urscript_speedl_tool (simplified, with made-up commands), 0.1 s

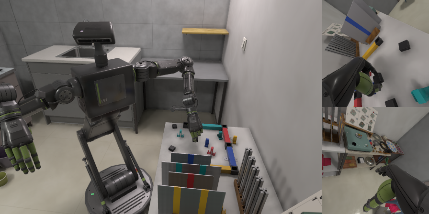R -431 485 511, 0 100 0, 61 0 -80, 96, tips 15 -12 123, 21 106 124, 4 106 125, -13 107 122, -28 104 102. L 192 744 925, 26 96 -1, 4 1 100, 15, tips 15 -24 124, 16 -64 125, 6 -45 62, -10 -43 56, -22 -42 51. Base. Camera 793, 0 50 87, 100 0 0

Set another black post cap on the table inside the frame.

right: speedl(in_tool([0.000, 0.000, 0.000, 0.00, 0.00, 0.00]), a=5)
right: rq_move(0)
right: set_thumb([0.000, 0.000, 0.000])
right: set_index([0.000, 0.000, 0.000])
right: set_middle([0.000, 0.000, 0.000])
right: set_ring([0.000, 0.000, 0.000])
right: set_little([0.000, 0.000, 0.000])
left: speedl(in_tool([0.031, 0.001, 0.077, 0.08, -0.01, 0.30]), a=5)
left: rq_move(255)
left: set_thumb([0.000, 0.000, 0.000])
left: set_index([0.000, 0.000, 0.000])
left: set_middle([0.000, 0.000, 0.000])
left: set_ring([0.000, 0.000, 0.000])
left: set_little([0.000, 0.000, 0.000])
set_base([0.000, 0.000, 0.00])
